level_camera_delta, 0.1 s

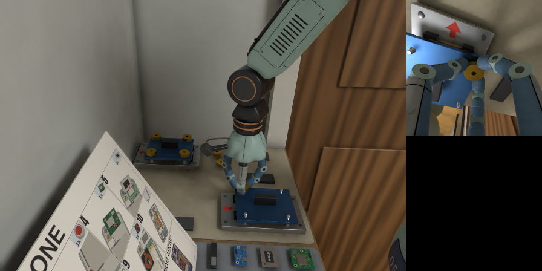R 101 470 582, 1 100 0, 22 0 97, 20, tips 0 -18 146, 16 4 145, -13 15 146. Base. Camera 519, 1 50 86, 100 -2 0

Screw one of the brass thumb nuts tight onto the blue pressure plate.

R502499500500509500499t501525485i465503481m520461474 B500500500
